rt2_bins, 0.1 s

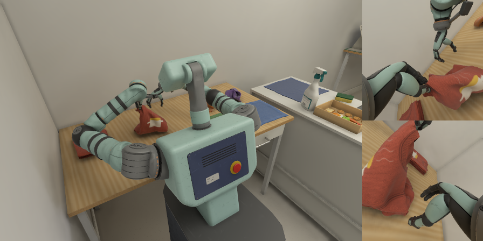R 676 -51 900, 1 2 -100, 31 95 3, 56, tips 12 5 104, 18 73 105, 3 74 105. L 560 82 987, 20 -2 -98, -97 13 -20, 0, tips 12 -31 105, 18 -42 106, 3 -39 106. Base. Camera -399 338 1523, 74 -38 -55, -48 -88 -4

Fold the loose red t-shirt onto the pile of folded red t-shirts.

0 127 131 119 126 128 128 78 128 128 128 128 128 128 128 128 128 128 128 128 128 128 128 255 128 128 128 128 128 128 128 128 128 128 128 128
